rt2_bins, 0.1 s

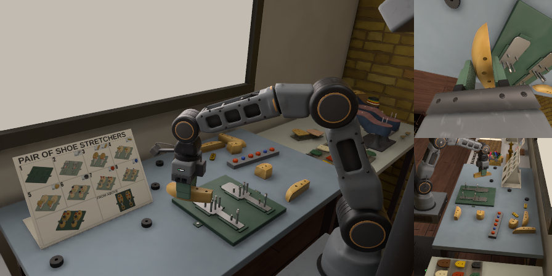R 439 247 113, 0 0 -100, 51 -86 0, 34. Base. Camera -139 751 600, 65 -65 -40, -69 -73 5

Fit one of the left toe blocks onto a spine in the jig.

0 135 113 127 127 128 101 189 128 128 128
